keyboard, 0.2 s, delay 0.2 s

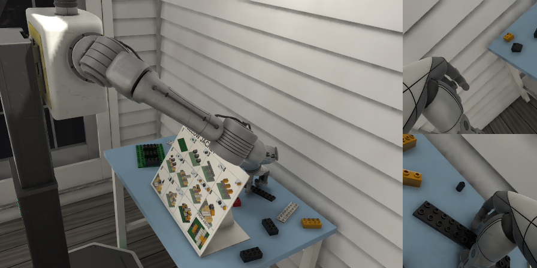R 258 827 1142, 0 100 0, 66 0 75, 26, tips 15 21 122, 17 80 123, 7 47 80, -11 43 71. L -267 669 1672, 0 100 0, -93 0 -37, 51, tips 11 -5 134, 16 -97 135, 7 -47 80, -11 -43 72. Base. Camera 1572, 3 46 89, 100 -6 0

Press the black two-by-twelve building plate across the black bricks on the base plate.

R> x5 thumb 1 4 0 index 1 -4 0 L> x1
